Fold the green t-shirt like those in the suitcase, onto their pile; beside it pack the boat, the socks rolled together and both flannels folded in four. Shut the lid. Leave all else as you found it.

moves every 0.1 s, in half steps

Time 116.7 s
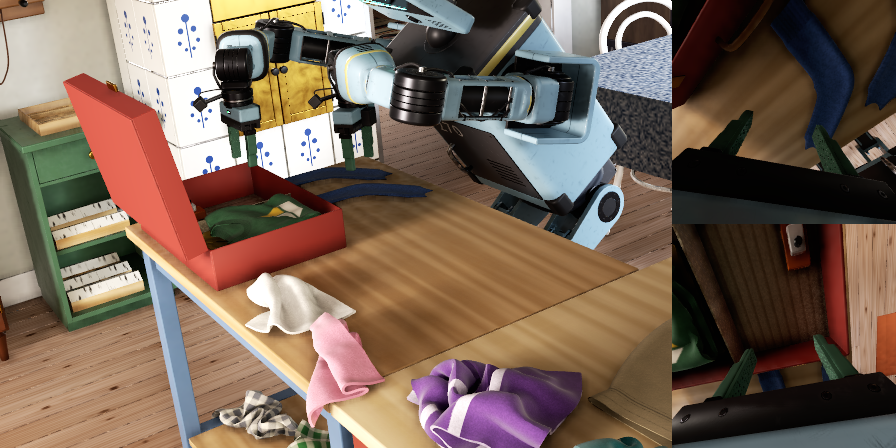C523 R426670764496600498451500587076e443619841 L487673754500600500547500588079e518621683

R536498506504500494500 L464518560500502500500
R532498506502500496500 L466518556500502500500
R520498504 L478510536
R506500500502500498500 L492504512
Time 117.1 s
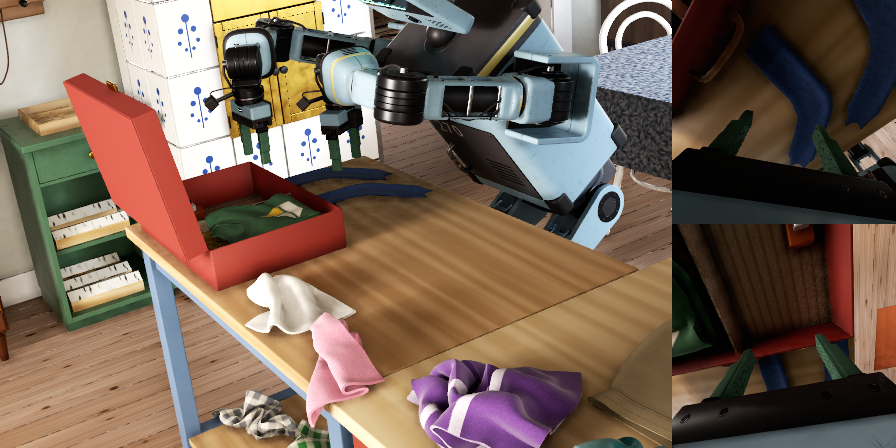C523 R432669765499600500451500587080e444618842 L481677765501600500548500588079e511623694

R500500498
hold
hold
hold
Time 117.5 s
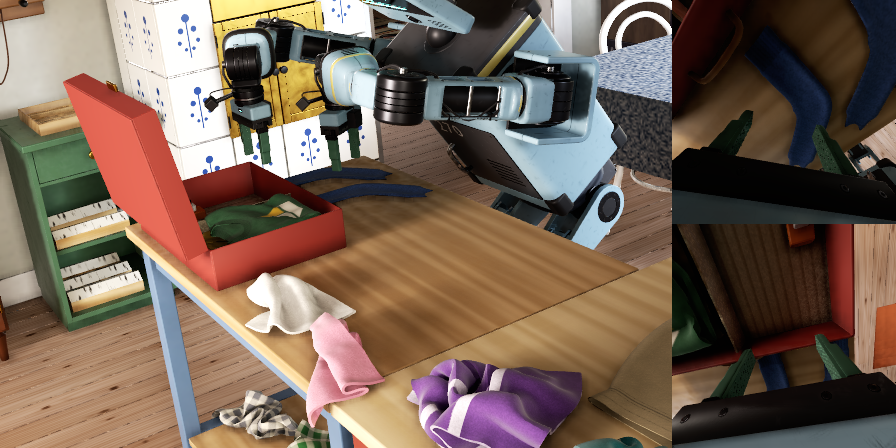C523 R432669765500600500451500587080e443618841 L481677765500600500548500588079e511623694

B498498500
R500500500 B493493500
B485486500
B477478501
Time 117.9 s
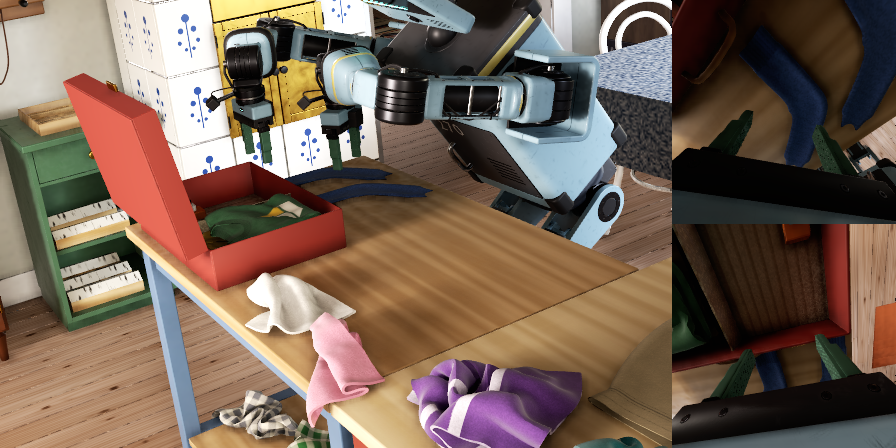C523 R433670768500600501451499587080e445618845 L482677769500600500548500588079e512623698

B471472501
B468469500
B467468500
B468469501
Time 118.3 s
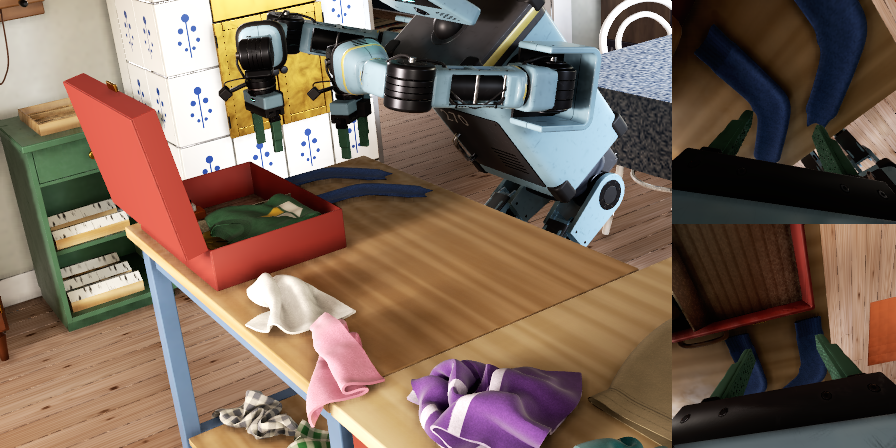C523 R439669786500600500451500587080e450618863 L487677787500600500548500588079e518623716

L500500500 B471472501
B476476500
B482483500
B490491500
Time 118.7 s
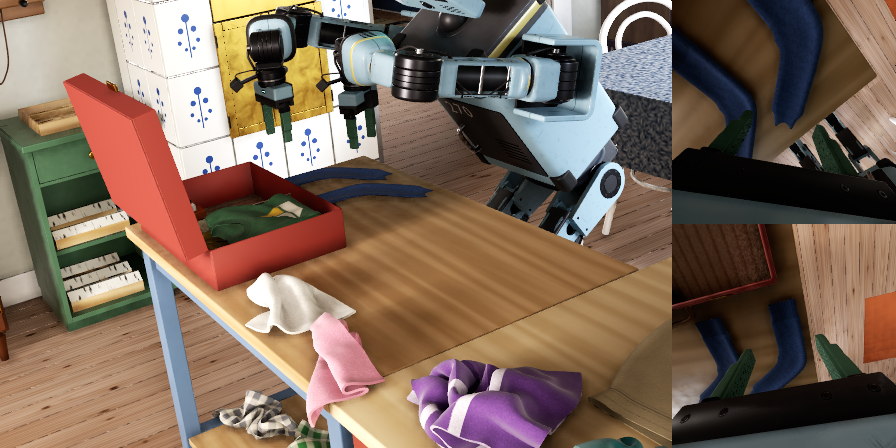C523 R443669801500600500450500587080e454618877 L492677802500600500548500588079e522623730

R500500496500500500500
hold
hold
hold
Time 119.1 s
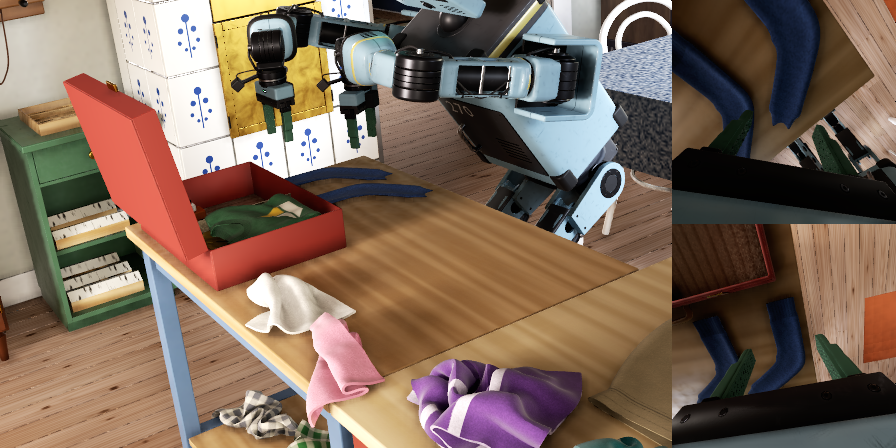C523 R443669801500600500450500587080e454618878 L492677802500600500548500588079e522623731

hold
hold
hold
R500520500 L500514500
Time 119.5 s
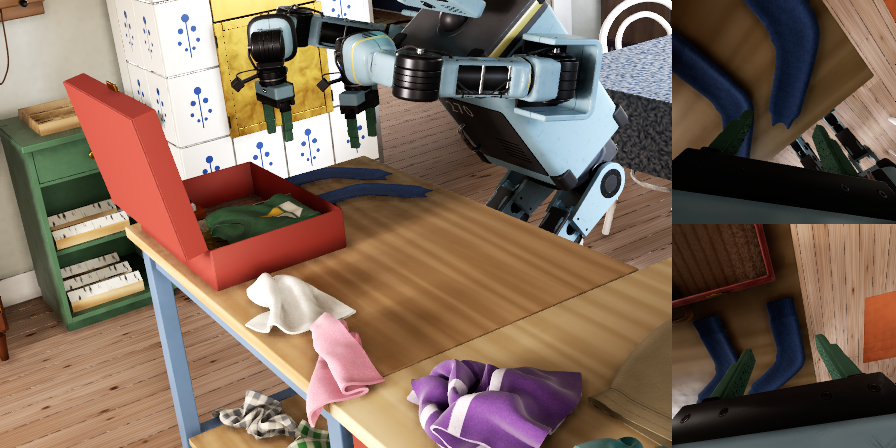C523 R443669801500600500450500587080e454618878 L492677802500600500548500588079e522623731

R500538500 L500528500
R498548500 L498534500
R498546500 L500532502
R498546500 L500532502
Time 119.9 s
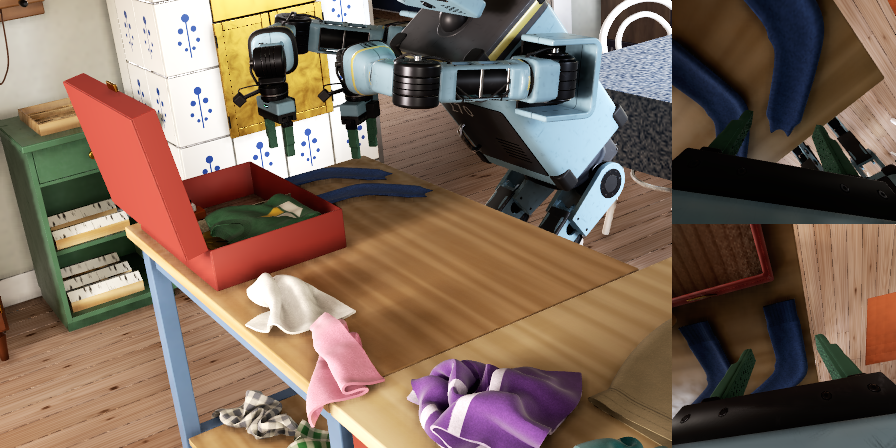C523 R443679801500600500450500587080e453623878 L492684803500600500548500588079e522627731

R500546500 L500532500
R500546500e496518500 L500532500
R498548500e498514500 L498532500
R498546500 L498532502
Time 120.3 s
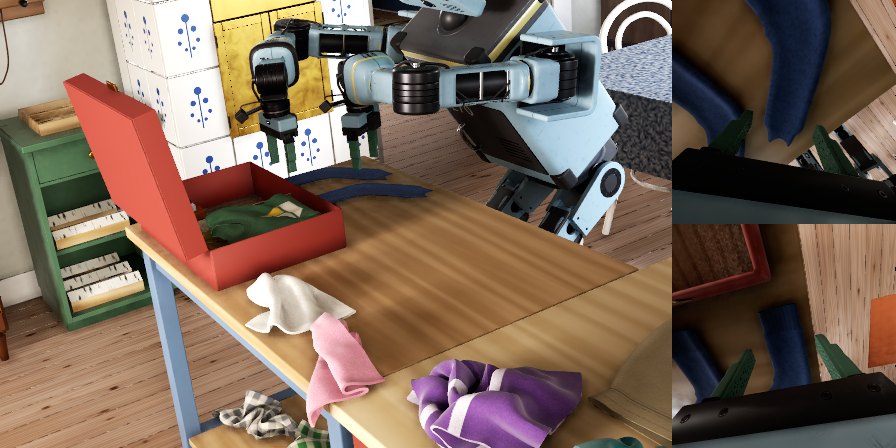C523 R443690802500600500450500587080e453627878 L491691803500600500548500588079e521630731

R500544502 L500532502
R500530500 L500522500
R500520500 L500514500
R500514500 L500510500
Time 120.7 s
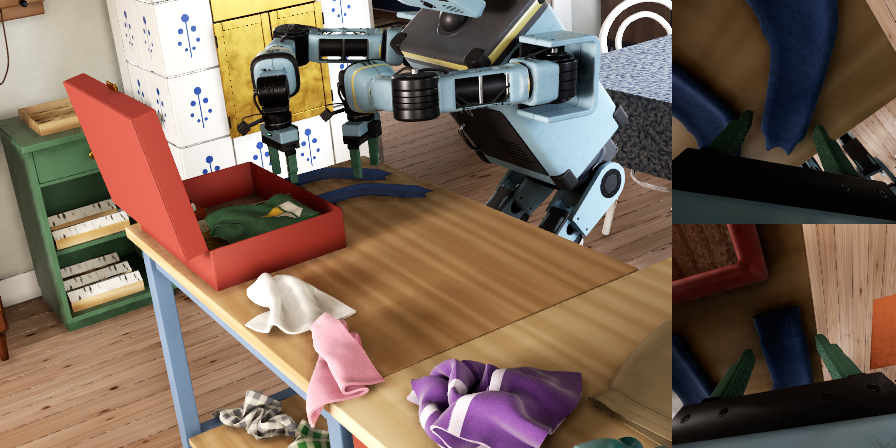C523 R443696802500600500450500587080e452630878 L491695803500600500548500588079e521634731

R500512500 L500510500
R500512500 L500510500
R500512500 L500510500
R500512500 L500510500
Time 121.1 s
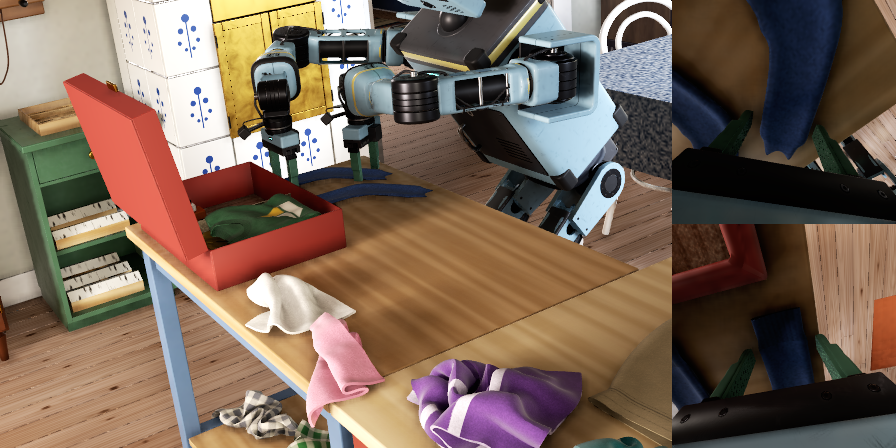C523 R443698802500600500450500587080e452632878 L491698803500600500548500588079e520635731

R500512500 L500508500
R500508500 L500506500
hold
hold
hold
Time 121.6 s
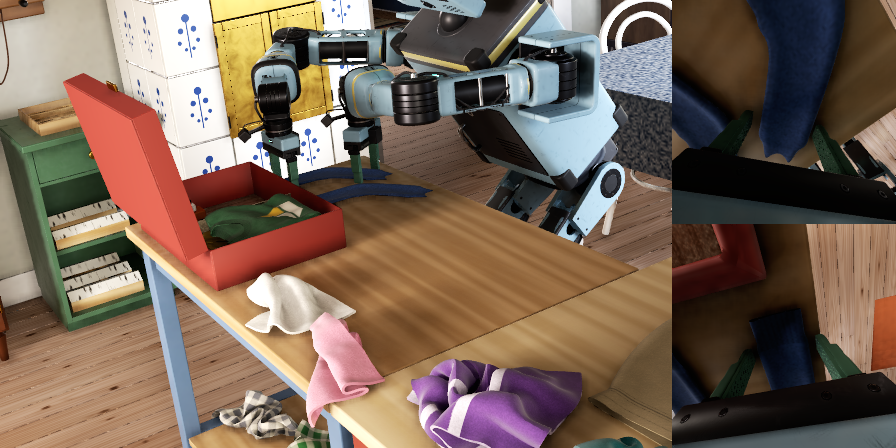C523 R443700802500600500450500587080e452633878 L491699803500600500548500588079e520636731

R500500500500500500460 L500500500500500500461
hold
hold
hold
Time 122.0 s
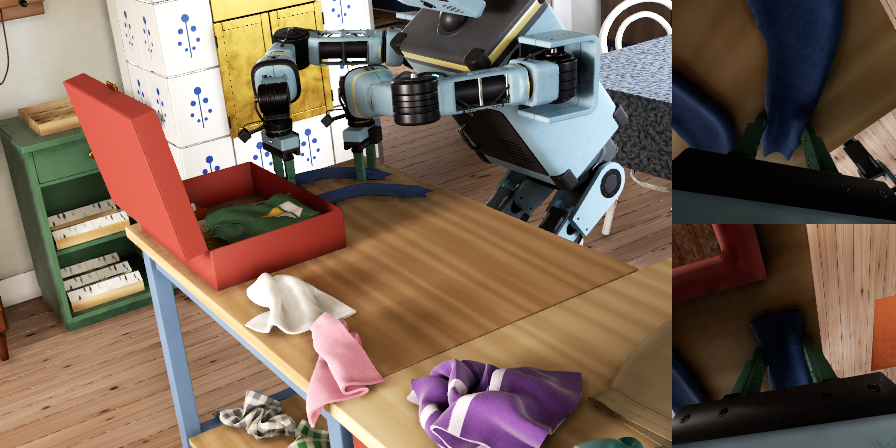C523 R443700802500600500450500587041e452633878 L491699803500600500548500588040e520636731

hold
hold
R500500500500500500490 L500500500500500500490
R500500500500500500490 L500500500500500500490
R500500500500500500490 L500500500500500500490
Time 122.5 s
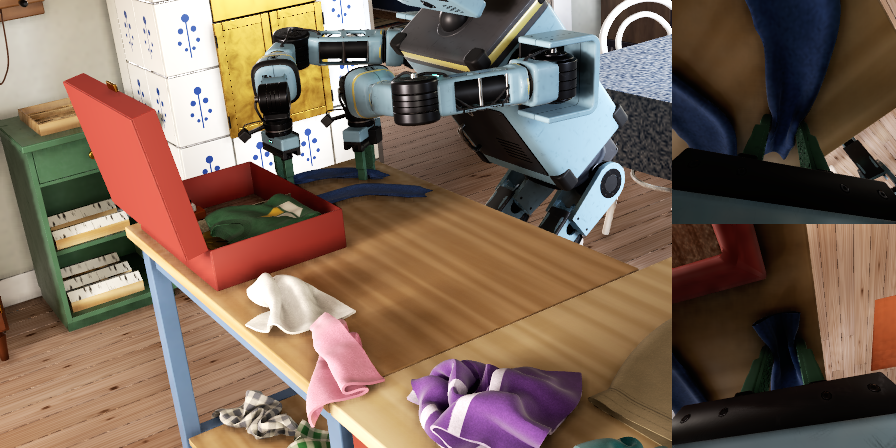C523 R443700802500600500450500587030e452633878 L491699803500600500548500588030e520636731

R500500500500500500490 L500500500500500500490
R500500500500500500490 L500500500500500500490
R500500500500500500490 L500500500500500500490
R500500500500500500491 L500500500500500500490
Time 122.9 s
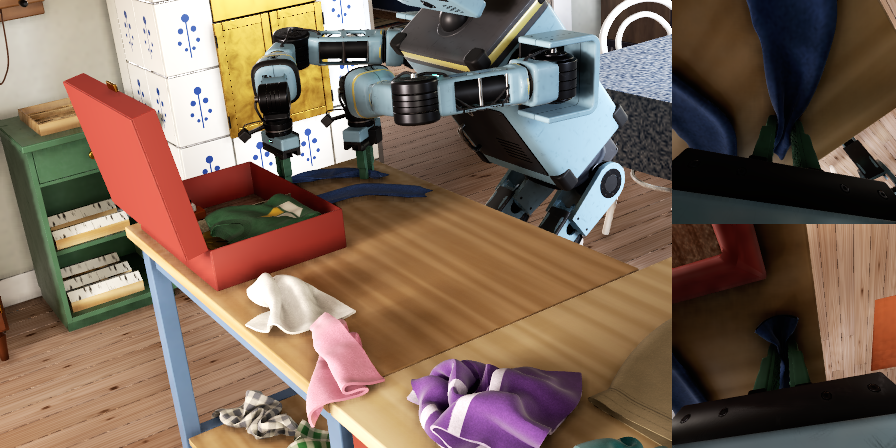C523 R443700802500600500450500587011e452633878 L491699803500600500548500588014e520636731

R500500500500500500495 L500500500500500500493
R500500500500500500495 L500500500500500500495
hold
hold
hold
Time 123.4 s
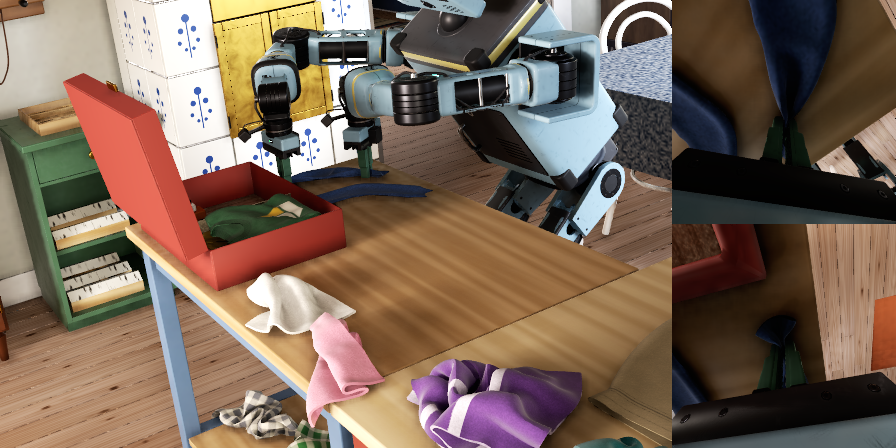C523 R443700802500600500450500587006e452633878 L491699803500600500548500588006e520636731

L500500500500500500490
hold
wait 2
R500492500 L502492500
R502484498 L502484500e502484498
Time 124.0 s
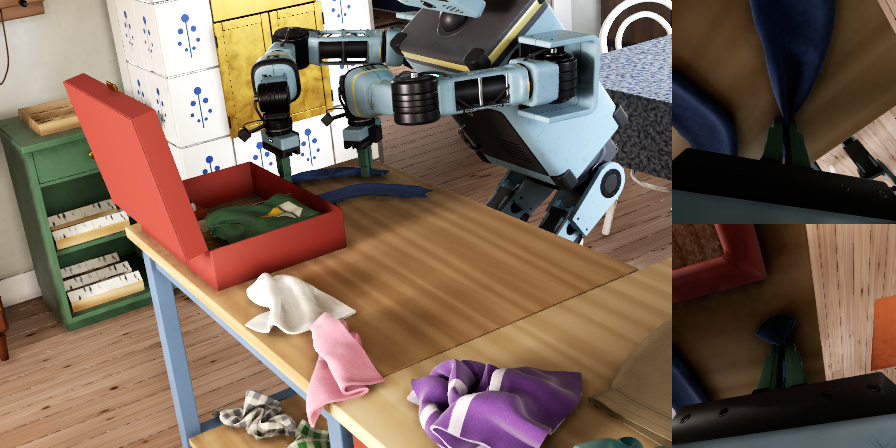C523 R443699802500600500450500587006e452632878 L492698803500600500548500588005e520636731

R502480498 L502480498
R504480498 L504480496
R504478496 L506478494
R506476492 L506476494
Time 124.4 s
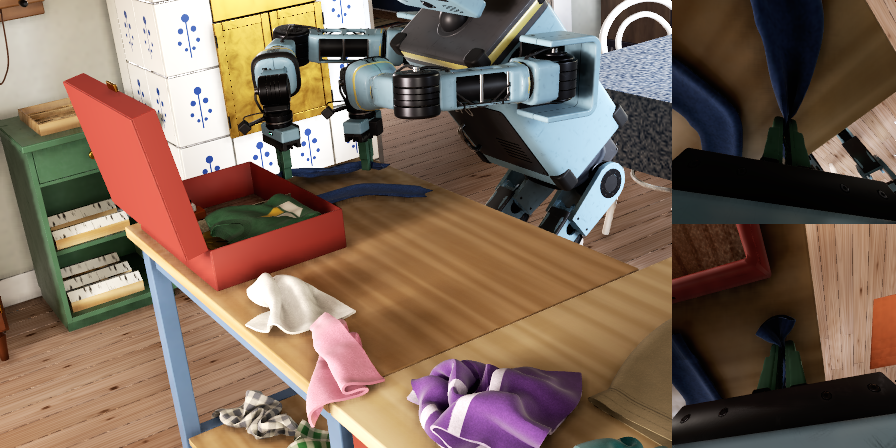C523 R444694801500600500450500587006e452631877 L492693802500600500548500588005e521632730

R508478490 L508478492
R510478488e502482490 L510480488
R516478478 L516478478
R524478468 L522476468
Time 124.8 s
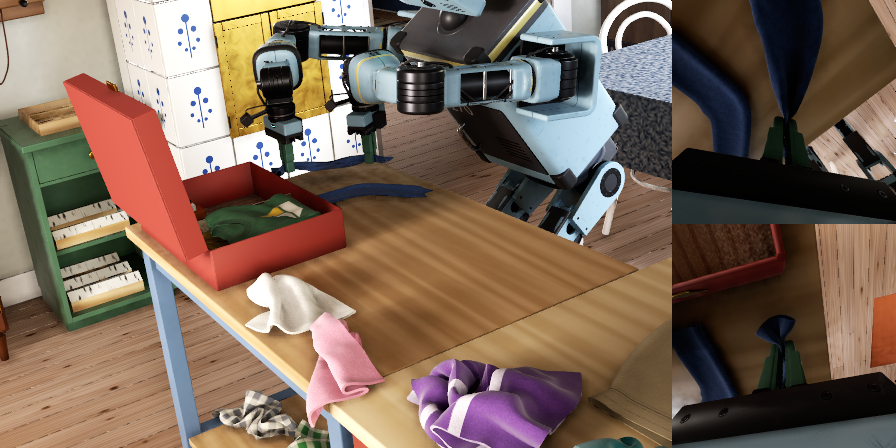C523 R447689797500600500450500587006e452627875 L495688798500600500548500588005e523629727

R530480456 L530480456
R534482448 L536482448
R536490444 L536490444
R534496444e508490446 L534496444e538496448
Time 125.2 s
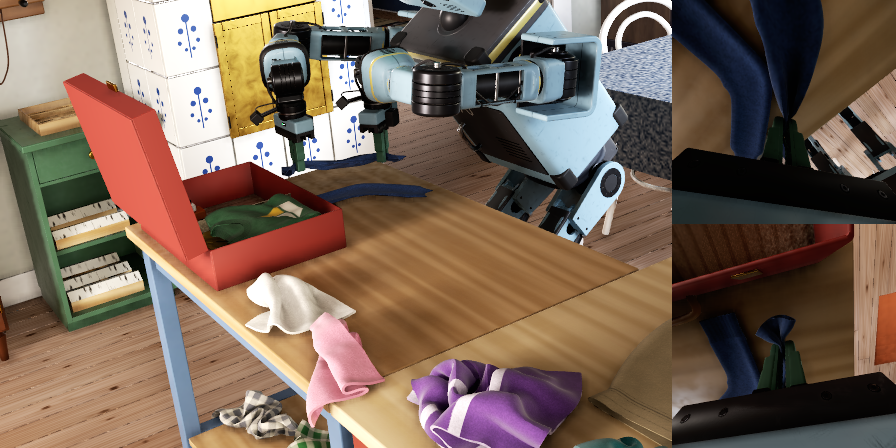C523 R454686786500600500450500587006e453626864 L502685787500600500548500588005e530628716

R532504444 L534504444e542498448
R530508446 L532510446e542500452
R528512448 L528514450e540508456
R524516456 L524516456e536512462
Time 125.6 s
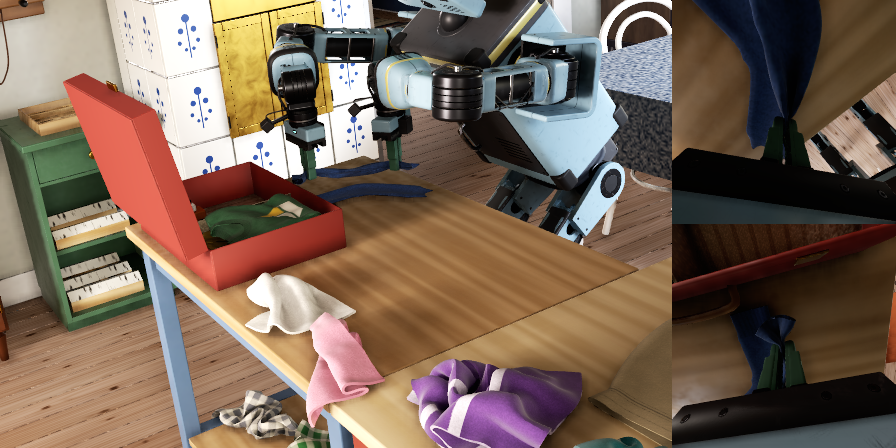C523 R460688774500600500450500587006e455625852 L509687775500600500548500588005e539628705

R518516466 L520516466
R512516474 L514516474
R508518478 L510518480
R508520482 L506520482
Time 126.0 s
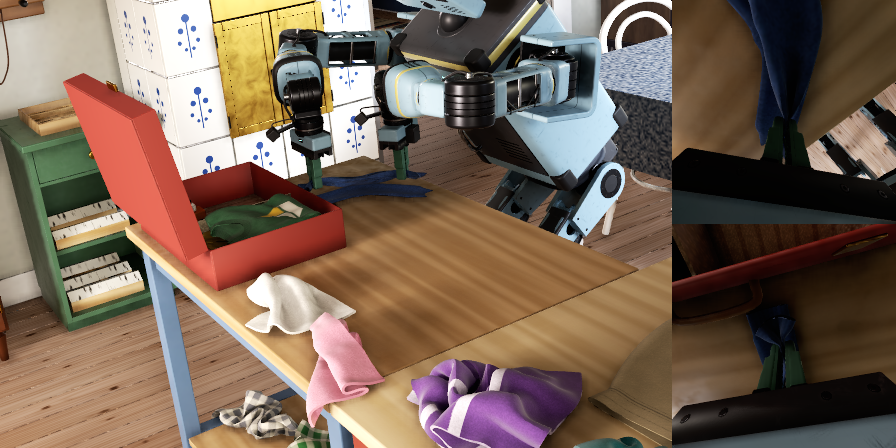C523 R463692769500600500450500587006e457628846 L512691770500600500548500588005e544631700

R504522486 L506520486
R502520488 L504518488
R500518492 L502518492
R500516494 L500516494
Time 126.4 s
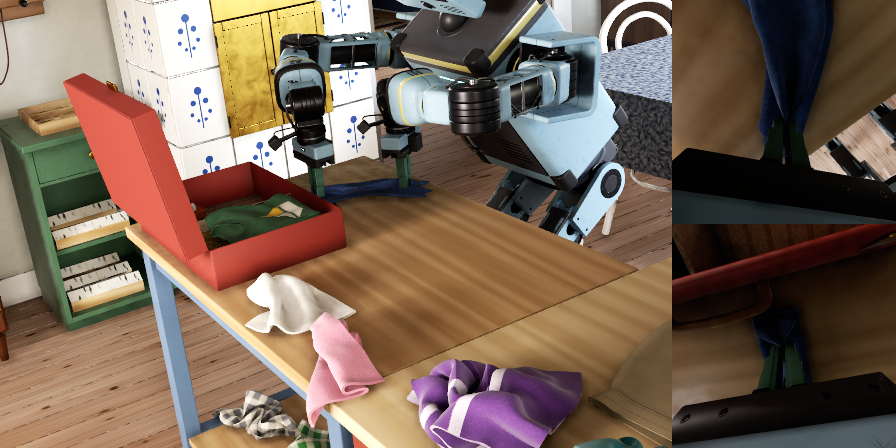C523 R464696766500600500450500587006e458631843 L512695768500600500548500588005e546634698

hold
hold
R500500500 L500500500
hold
R500500500500500500540 L500502500500500500540
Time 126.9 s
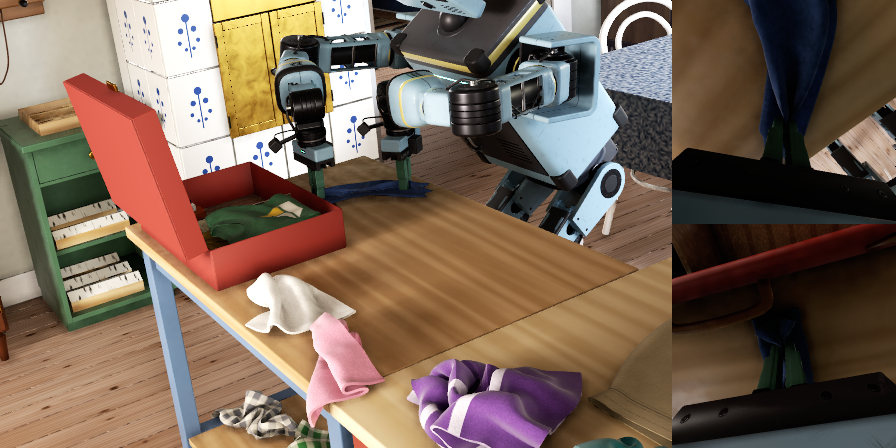C523 R464697766500600500450500587006e458631843 L512696767500600500548500588005e546634698

R500500500500500500540 L500500500500500500540
R500500500500500500540 L500500500500500500540
R500500500500500500540 L500500500500500500540
R500500500500500500537 L500500500500500500537
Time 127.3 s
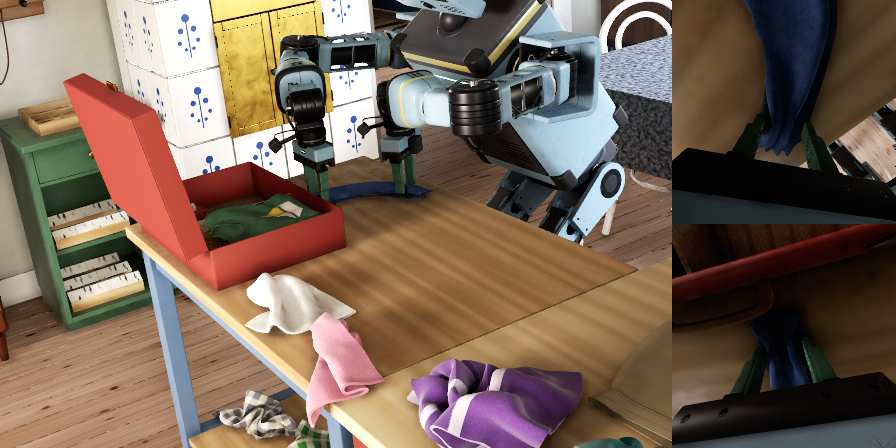C523 R464697766500600500450500587055e458631843 L512696767500600500548500588055e546635698

hold
hold
hold
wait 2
R500484502 L500482500
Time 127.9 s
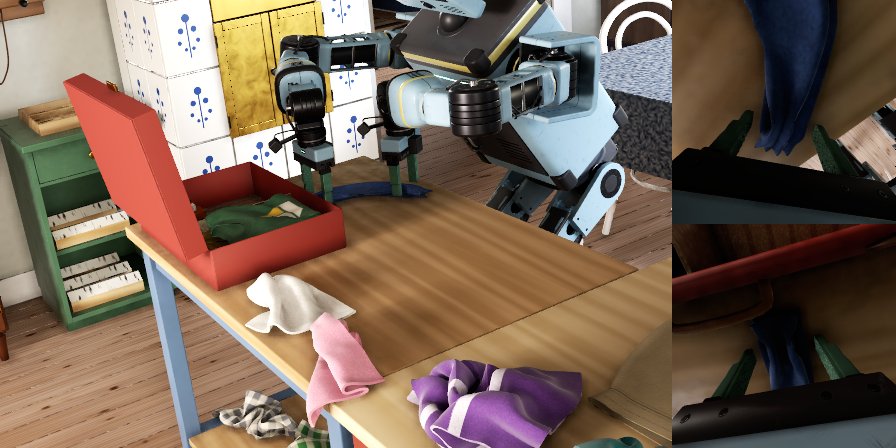C523 R464697766500600500450500587078e458631843 L512696767500600500548500588078e546635698

R502468502 L502462498
R504460502 L502452496
R506462502 L502454496
R508466502e504474502 L504456490e514470494
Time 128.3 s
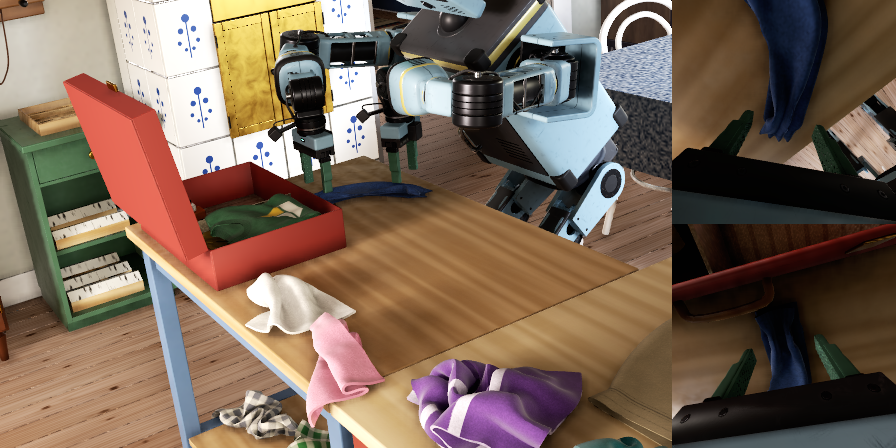C523 R464690766500600500450500587078e458628843 L513688767500600500548500588078e548630698

R514470502500498500496 L508458482500500500497
R524478502500494502500 L516460470502502504500
R532486502500488504495 L522464456506504508497
R542490500500486504500 L526466444506504510500
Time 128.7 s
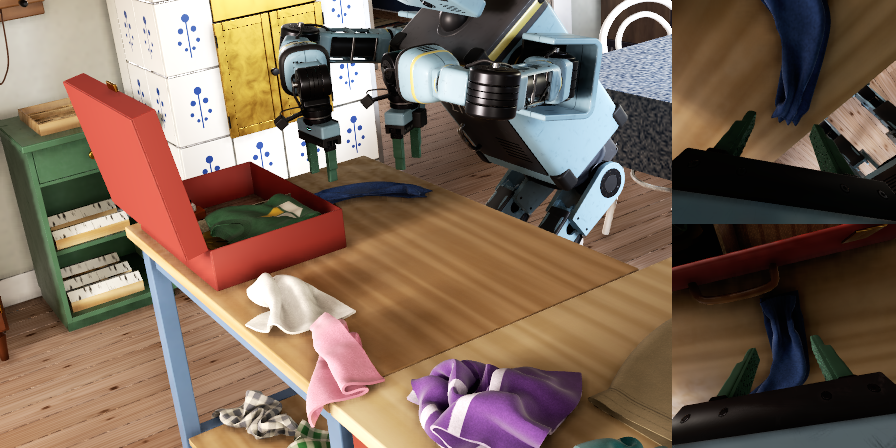C523 R469685767499600500446500584068e459624843 L515678760497600502549500587072e557626692

R546494500502486502496 L528466440506504510497
R548496502502486502500 L530468438506506508500
R548496502500486504495 L530468438506506508497
R548496502500486504500 L531468436506504510500e598504479
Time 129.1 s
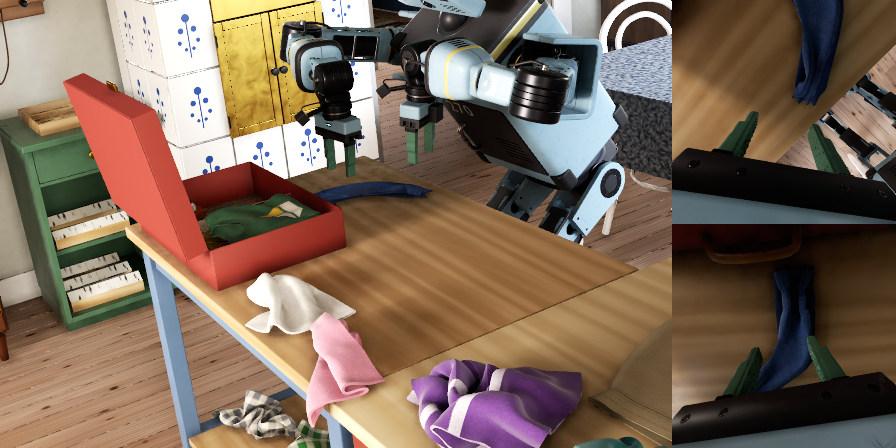C523 R479683767496600500438498578059e460622841 L522671747490599507553499585066e577627684

R546496502500488502495 L530468438506504510497e598504485
R546496502502486502500e512486484 L530468438506504508500e592506491
R548496500502486502496 L530466438506506508497
R548498498500486504500 L528466438506506510500
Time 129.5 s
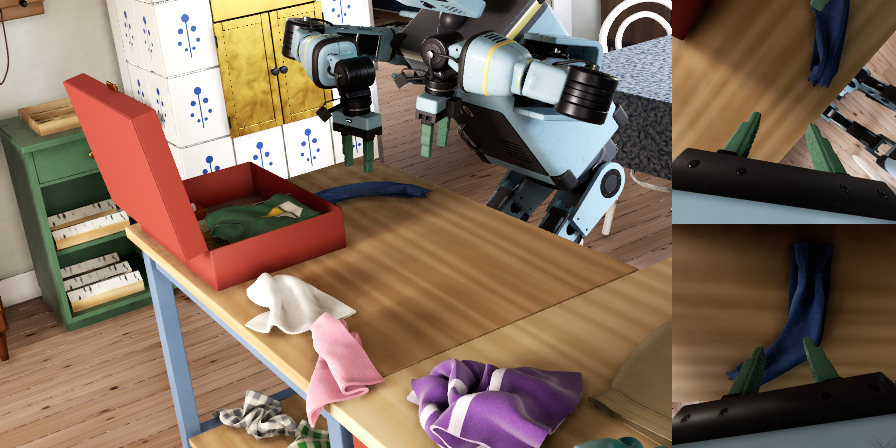C523 R489682767494600500430496572050e462620838 L528663733483598513556499583060e598629681

R550502498500486504497 L526468440506504510500
R550504496500486502500 L522468444506504510500
R552510494500486502500 L518468450508506512495
R554516490500486504500 L516468452510506514500
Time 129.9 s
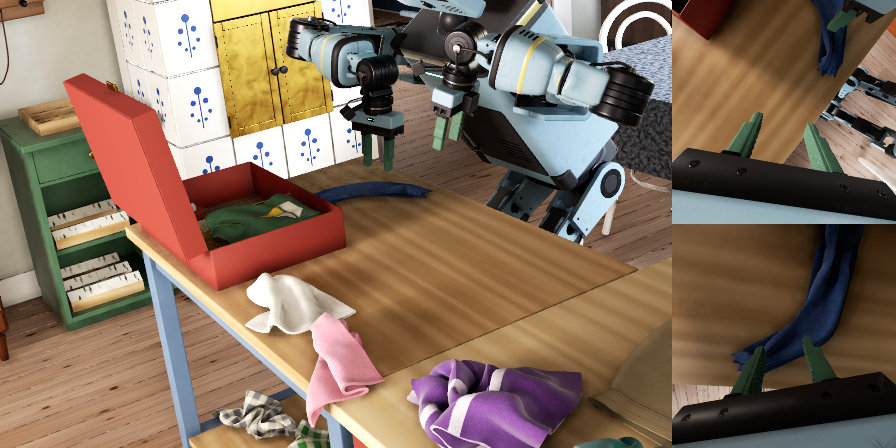C523 R500683766492600499423494564047e465619833 L533656721475595519559500581055e613632682

R556518488500484504495 L514466454510506514497
R554518488500484504500e528500460 L514466456510504514500
R554518490500484504500e528496464 L512466456510504512500
R554516490500486504500 L512466454510506512500
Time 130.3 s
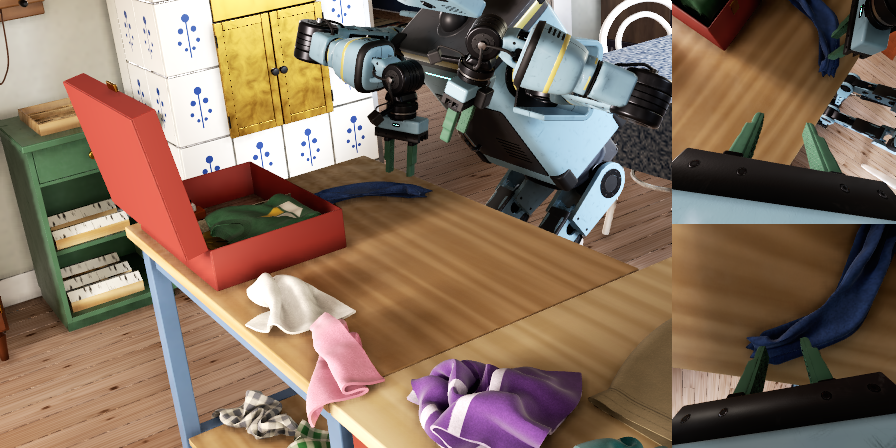C523 R513687764488599498416491554042e471619824 L536649711466590527562500578052e622634685

R550516490500486504500 L512468458510506512500
R532510492 L508482474506504508500
R512504498500496500497 L504494492502500504497
L500500500500500500497
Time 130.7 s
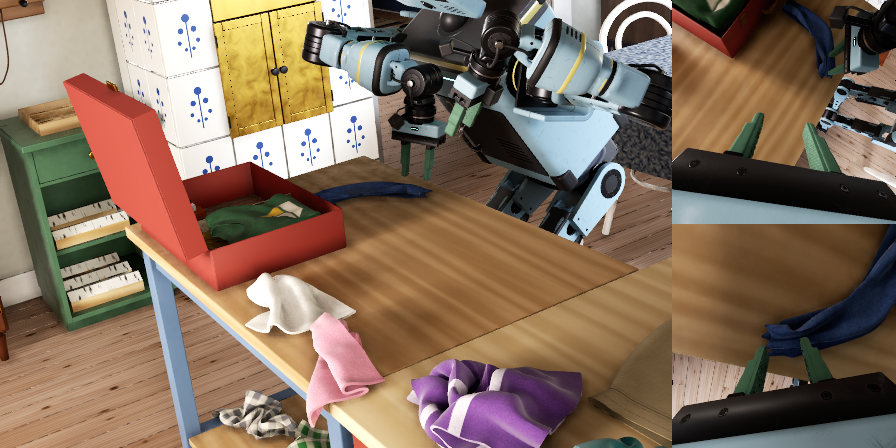C523 R520689762487599497413490549042e475620819 L538644705462587533565500576052e626635686

R498500500500500500500 L498500502
hold
R500500500 L500500500
hold
hold
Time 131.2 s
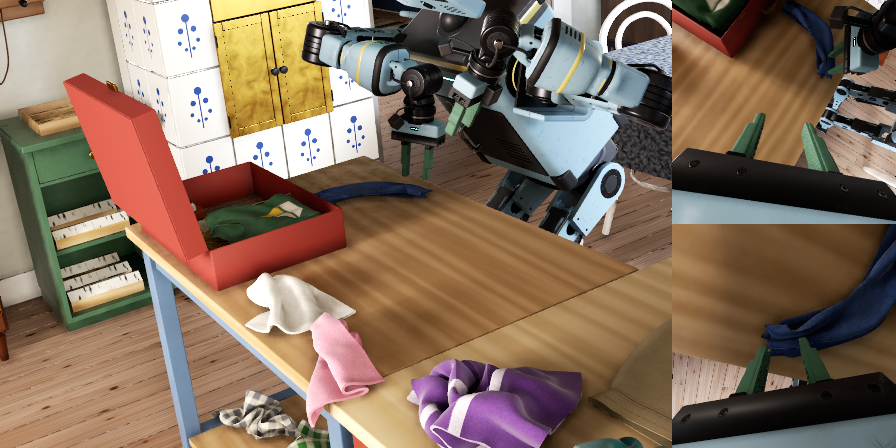C523 R520689762487599497413490548039e475620819 L537644705462587532565500576049e626635686

hold
R500510500
R500520500
R498524498
R498522498
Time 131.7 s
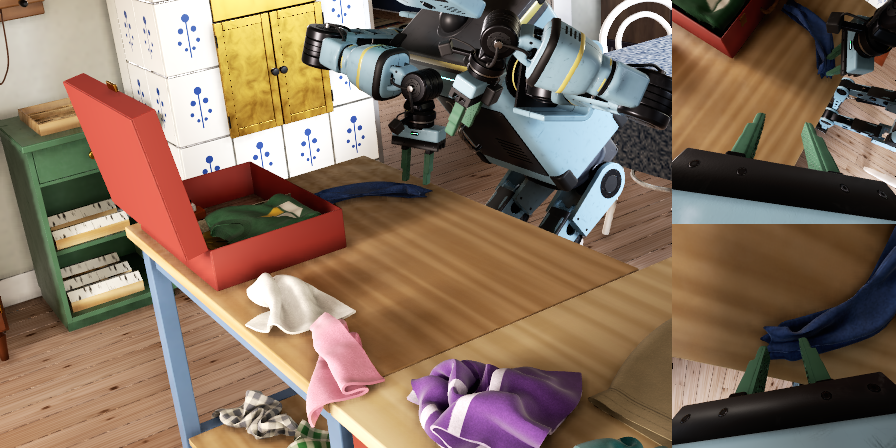C523 R520692762487599497413490548039e475622819 L537644705462587532565500576049e626635686

R498522500
R498522500
R500518500
R500512500
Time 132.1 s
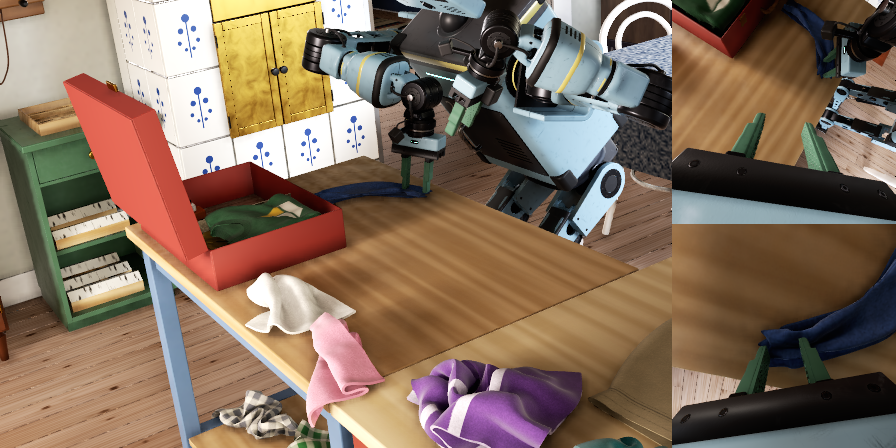C523 R519697762487599497413490548039e474624818 L537644705462587532565500576049e626635686

R500508500
R500508500
R500508500
R500508500
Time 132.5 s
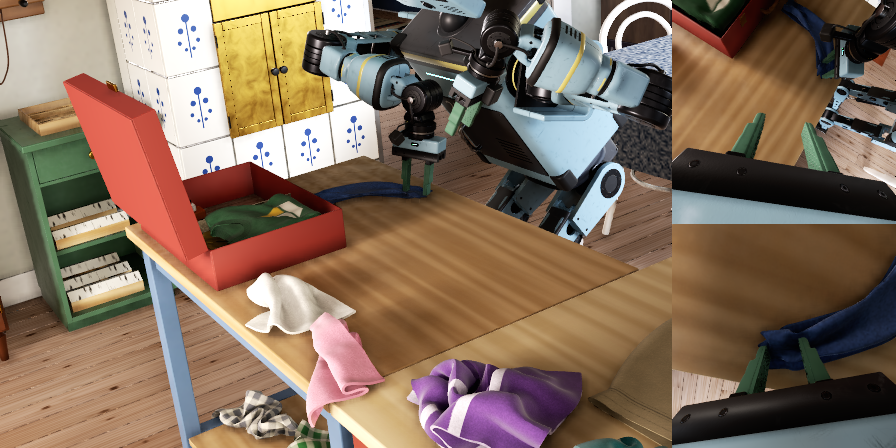C523 R519698762487599497413490548039e474625818 L537644705462587532565500576049e626635686

R500510500
hold
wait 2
Re498522498 Le502500500
Re494538498
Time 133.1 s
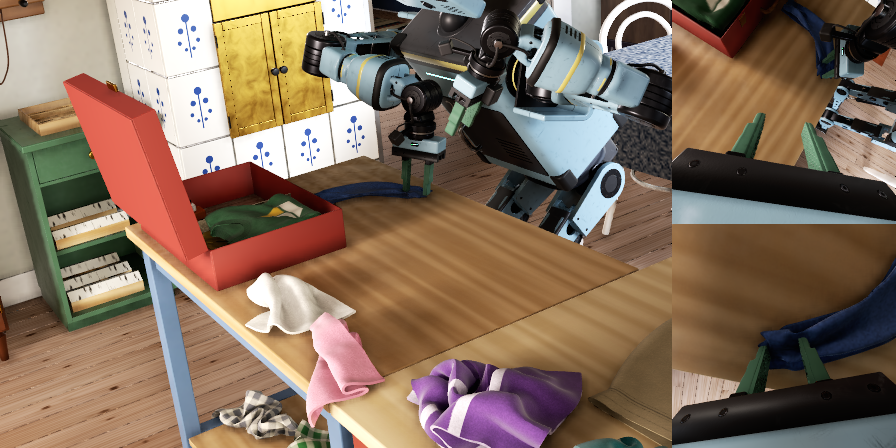C523 R519698762487599497413490548039e474627818 L537644705462587532565500576049e626635686

R500510500502500502503e496542496
R500508500504500506500e506522490
R500508498506502512500e516504482
R500508498508502514500
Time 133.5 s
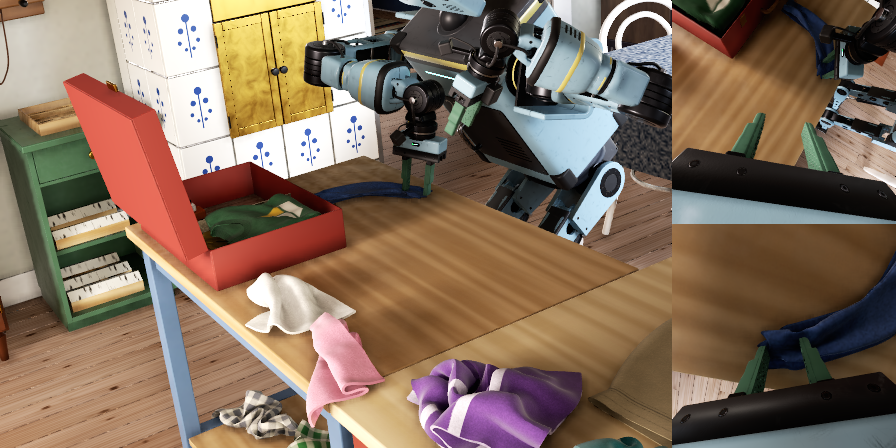C523 R519698762484599499414486549040e474631817 L537644705462587532565500576049e626635686

R498510500508502514496
R496512500506502512500
R492512504504502508495
R490514504504500508500
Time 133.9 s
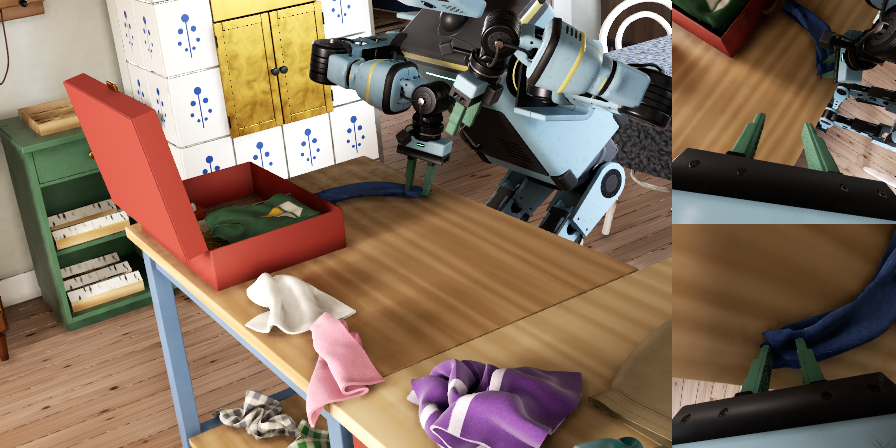C523 R520698762478597502415480549031e477630814 L538644705462587532565500576049e626635686

R488514506504500510495e504514494
R488514506506502510500e502524494
R490512506506502508500e502526494
Re500530496
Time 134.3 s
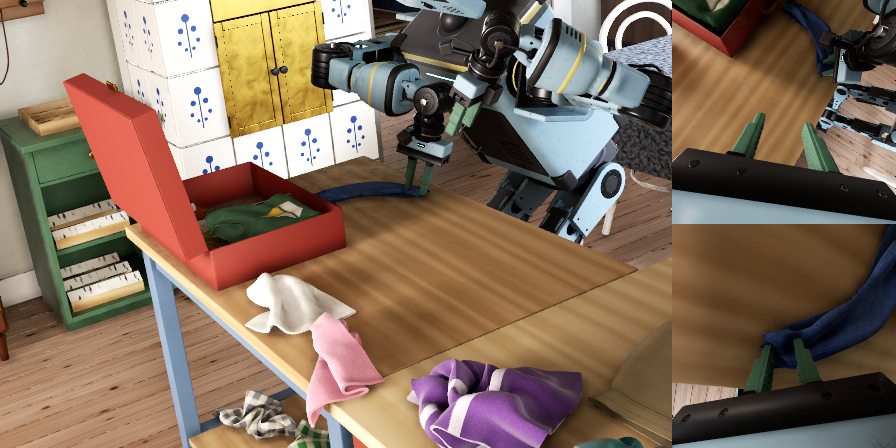C523 R519698762474596505416475549026e478633813 L538644705462587532565500576049e625635686

R492514504e500534498
R492514504502500504500e498542500
R492514504504500506495e500532498
R490514504506500508500e506506494
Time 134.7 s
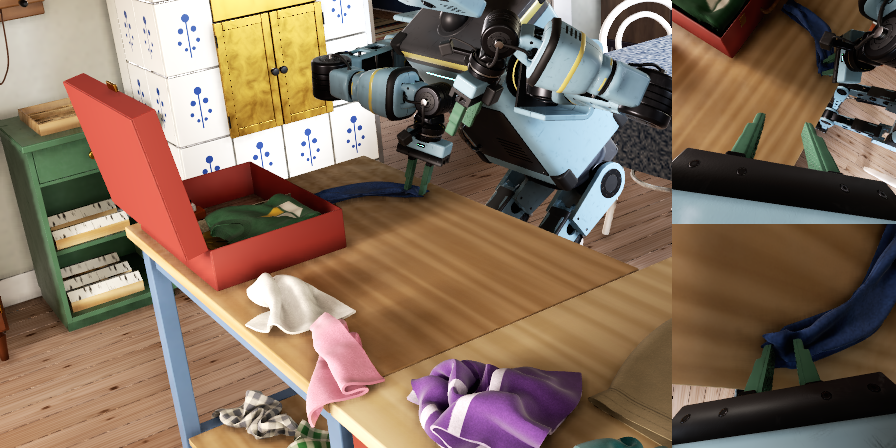C523 R518698763473596505417474548021e477639813 L538644705462587532565500576049e626635686

R490512504506500510495
R488512506506502512500e508504492
R488510506504502510492e506506494
R488510506502500506492e500496500
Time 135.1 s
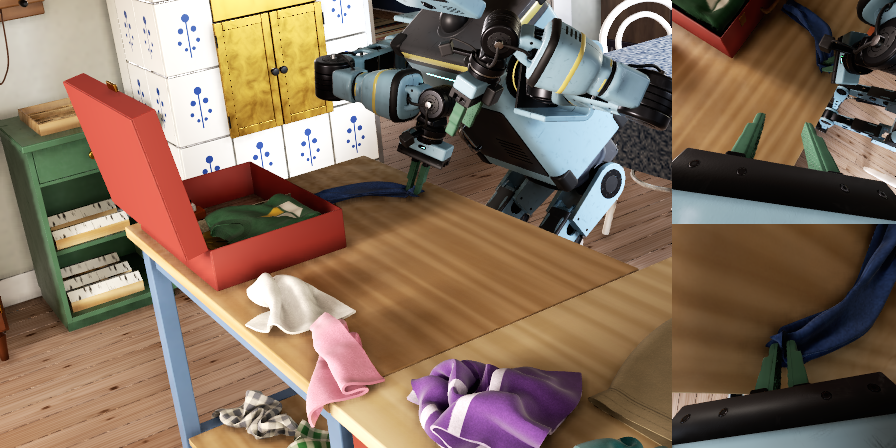C523 R517698763467594509419467548007e479639811 L538644705462587532565500576049e626635686

R490508506502500504495e498492502
R492508504502500502500e498498502
Re500500500
hold
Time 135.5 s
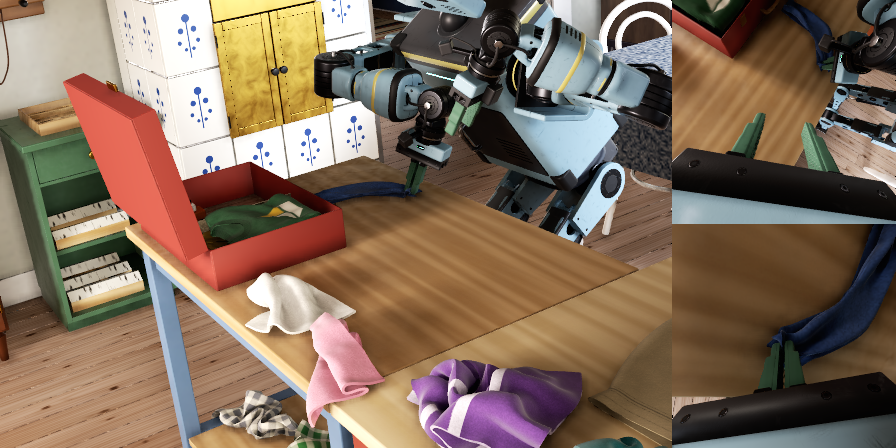C523 R516698764466594509419466548004e479637812 L537644705462587532565500576049e626635686

hold
hold
hold
R496498502498498496500e492492508
R494490504496496492500e484482516
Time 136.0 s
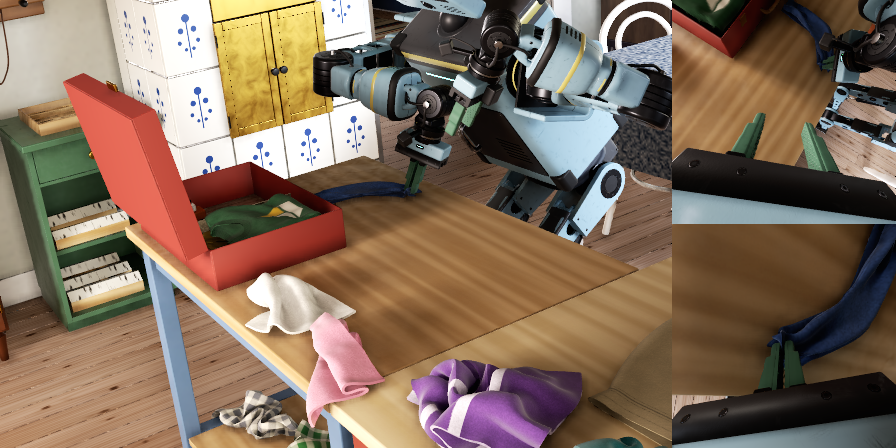C523 R516697764468594508418468547004e478637812 L537644705462587532565500576049e626635686

R492484504494496490500e482474520
R494480504494496490500e482472522
R496478502494496490500
R496480502494496490500
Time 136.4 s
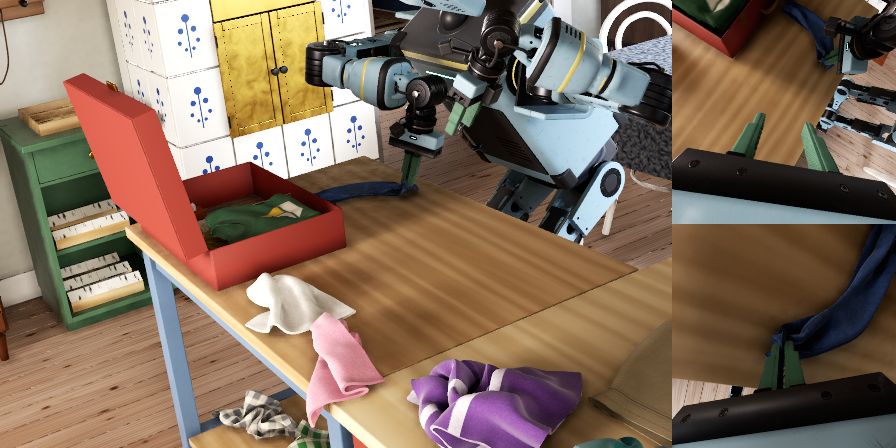C523 R515693765475597502414476546004e474631817 L537644705462587532565500576049e626634686

R496482502494496490500
R496480504494496490500
R496480504494496492500
R496482502496496492500
